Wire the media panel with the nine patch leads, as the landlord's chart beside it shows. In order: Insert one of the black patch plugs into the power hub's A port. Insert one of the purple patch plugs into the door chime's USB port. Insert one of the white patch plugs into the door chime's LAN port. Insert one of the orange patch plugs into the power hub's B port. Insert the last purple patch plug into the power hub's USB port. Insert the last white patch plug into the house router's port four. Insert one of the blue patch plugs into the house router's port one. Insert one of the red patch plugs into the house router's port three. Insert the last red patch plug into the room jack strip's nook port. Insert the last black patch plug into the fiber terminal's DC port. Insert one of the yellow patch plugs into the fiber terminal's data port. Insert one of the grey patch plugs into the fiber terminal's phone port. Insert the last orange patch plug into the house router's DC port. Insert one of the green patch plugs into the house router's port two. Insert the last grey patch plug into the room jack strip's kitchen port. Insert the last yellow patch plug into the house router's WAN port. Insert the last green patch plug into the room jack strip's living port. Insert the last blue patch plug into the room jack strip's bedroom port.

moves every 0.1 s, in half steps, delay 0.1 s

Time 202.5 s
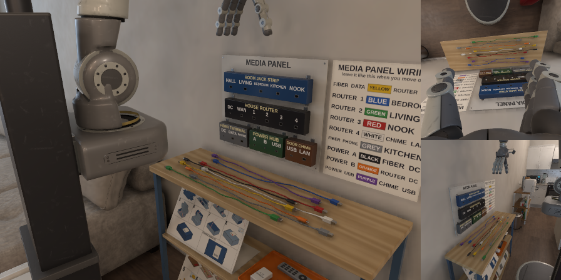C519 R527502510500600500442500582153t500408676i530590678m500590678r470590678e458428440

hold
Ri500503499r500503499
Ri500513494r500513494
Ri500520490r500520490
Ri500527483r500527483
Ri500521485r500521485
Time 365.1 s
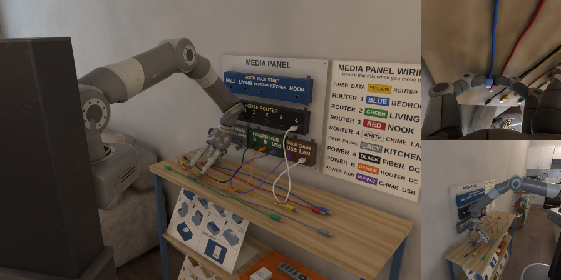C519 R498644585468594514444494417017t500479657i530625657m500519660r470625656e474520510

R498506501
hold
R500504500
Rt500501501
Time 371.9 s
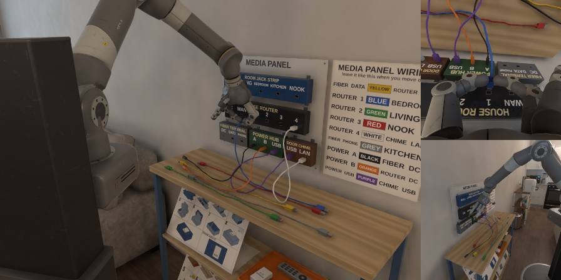C519 R530590562522593529427496568009t500483659i530627655m500515660r470626655e445474495

hold
hold
R510494509498502501500
R521490515
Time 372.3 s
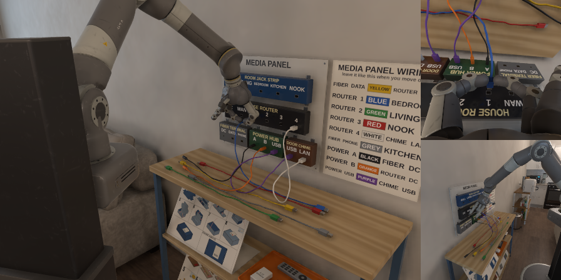C519 R530590563522593529427496568009t500483659i530627655m500515660r470626655e445474495

R519496516
R513500512
R508504510
R507506508
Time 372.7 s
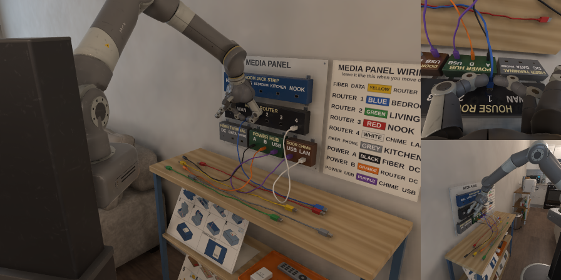C519 R534589566522593528427497569008t500483659i530627655m500515660r470626655e447477498

R509502507
R509498507
R507498506
hold
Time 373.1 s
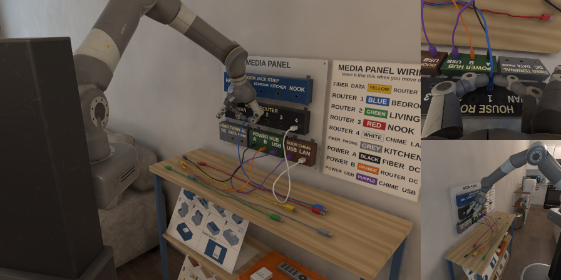C519 R536590567522593528427497569008t500483658i530627655m500515660r470626655e448479499

hold
hold
R505500507
R508500510e513506501
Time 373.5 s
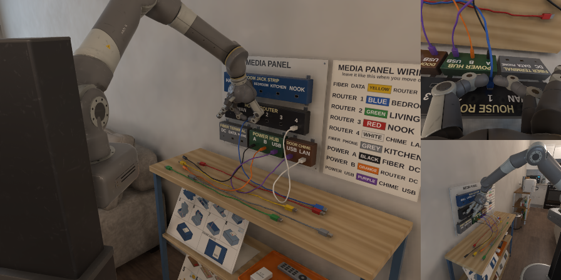C519 R536590568522593528427497569008t500483658i530627655m500515660r470626655e448479499

R511498513
R514498514
R517500515
R515500516
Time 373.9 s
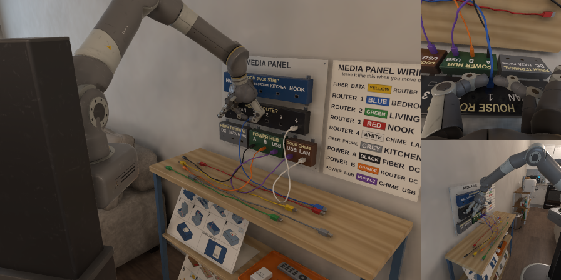C519 R537590569522593528427497569009t500484658i530627655m500515660r470626655e450480499

R513498512
hold
hold
Rt500514491m500477486
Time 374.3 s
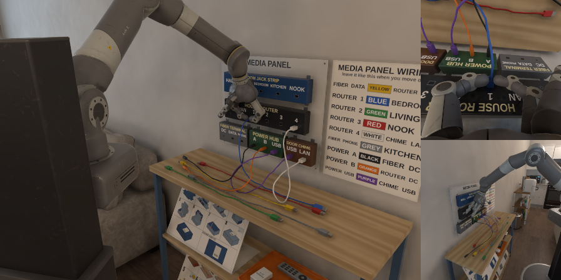C519 R537590569522593528427497569009t500484658i530627655m500515660r470626655e450481499

R506500504t500507496m500488494
R500500500t500499500m500499500
Rt500498500m500501500
R502500499t500497500m500503500
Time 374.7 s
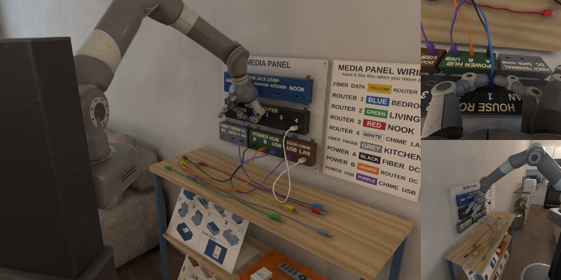C519 R537589569523593528428497569009t500483658i530627655m500515660r470626655e450480499

Rt500496500m500504500
Rt500496500m500504500
Rm500503500
Rt500498500m500501500
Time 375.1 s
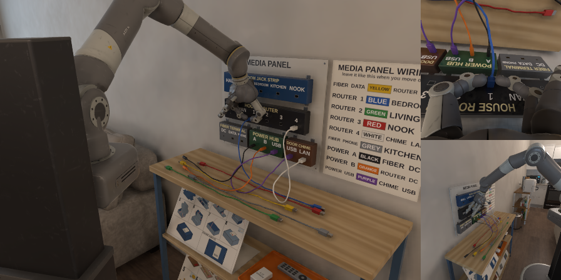C519 R537590569523593528427497569017t500479658i530627655m500520660r470626655e450480499

R497494497t500501500i500499501m500498500r500499501
R483460485t500501500m500498500
R468430472501498502500i500499501
R457440478501484502500i500499501
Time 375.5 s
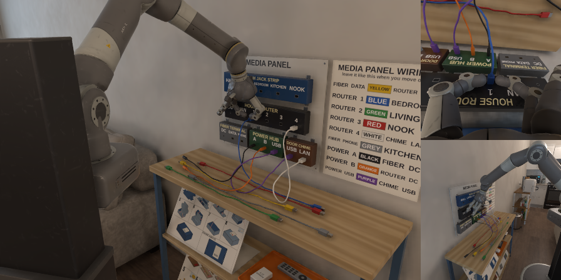C519 R535584567522593528427497569016t500479658i530626656m500519660r470625656e448477497

R458472491498472501500
R464498506498466501500
R468504512498462501500
R473504515499462503500
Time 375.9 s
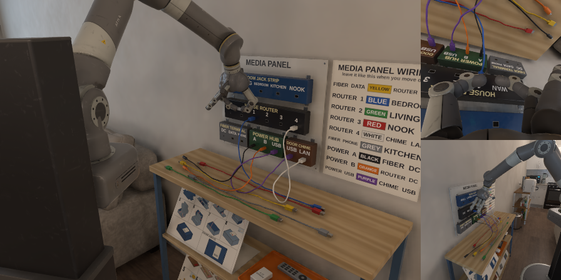C519 R526578566516593532414497551016t500479658i530625657m500518660r470625656e445469490

R474506516501464502500
R473508515501464502500
R472506515501464502500e522502491
R473506515501464502500e523504493
